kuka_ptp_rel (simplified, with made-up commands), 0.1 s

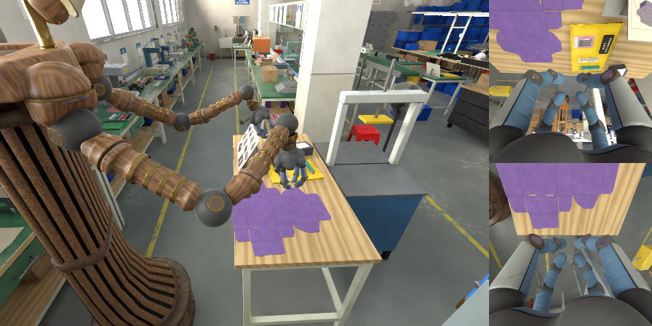R joints 44 62 -66 90 52 -104 92, 798 -312 389, 17 -4 -98, 49 -86 12, 29, tips 0 -24 179, 24 0 179, 0 24 179, -24 0 179. L joints 17 50 -36 80 27 -92 -37, 922 155 397, 45 -12 -88, -42 85 -33, 40, tips 0 30 179, 29 0 179, 0 -30 179, -29 0 179. Torso joints 561. Base. Camera 299 -991 1019, 32 78 -54, 93 -38 0

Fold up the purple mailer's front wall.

R: PTP_REL {A1 -0.01, A2 0.03, A3 -0.11, A4 0.04, A5 0.06, A6 0.05, A7 0.12}
R: GRIP(30.2)
L: PTP_REL {A1 -0.12, A2 0.04, A3 0.15, A4 -0.15, A5 -0.07, A6 0.02, A7 -0.08}
L: GRIP(40.2)
SET_torso({t1 -8.9})
